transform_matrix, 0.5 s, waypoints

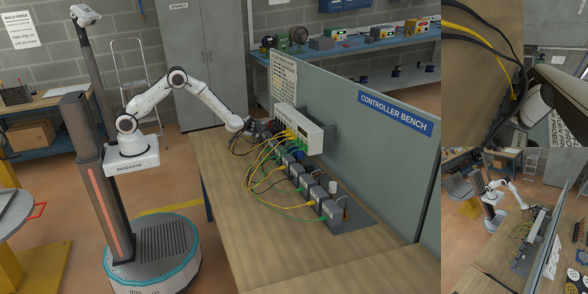R 823 115 32, 79 0 -62, -1 100 0, 3, tips 26 49 154, 27 82 156, 9 64 89, -15 61 79, -32 59 72. Base. Camera 284 -1569 912, 14 87 -47, 97 -22 -11
matrix: -0.617 -0.007 0.787 0.823 -0.006 1.000 0.005 0.115 -0.787 -0.002 -0.617 0.032; gripper: 0.003; thumb: 0.026 0.049 0.154; index: 0.027 0.082 0.156; middle: 0.009 0.064 0.089; ring: -0.015 0.061 0.079; little: -0.032 0.059 0.072
base: 0.000 0.000 0.000

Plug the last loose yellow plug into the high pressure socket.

matrix: -0.617 -0.008 0.787 0.814 -0.006 1.000 0.005 0.115 -0.787 -0.002 -0.617 0.032; gripper: 0.004; thumb: 0.025 0.048 0.154; index: 0.027 0.084 0.155; ring: -0.015 0.061 0.078; little: -0.031 0.059 0.073
